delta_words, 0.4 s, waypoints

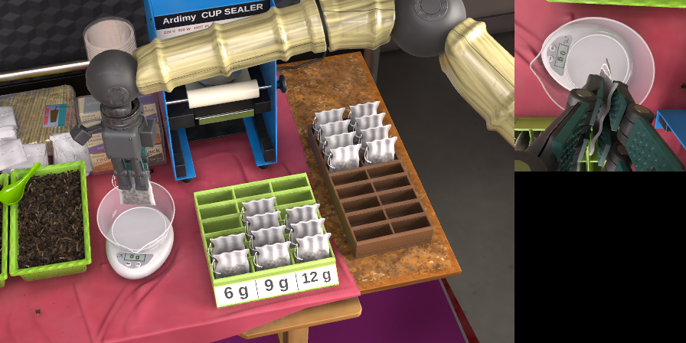R -237 1106 981, 0 100 1, 7 -1 100, 8. Base. Camera 1274, -2 74 67, 100 2 0

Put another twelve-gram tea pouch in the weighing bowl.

R left 6 down 16 near 1 tipaway 0 close 2 B500500500
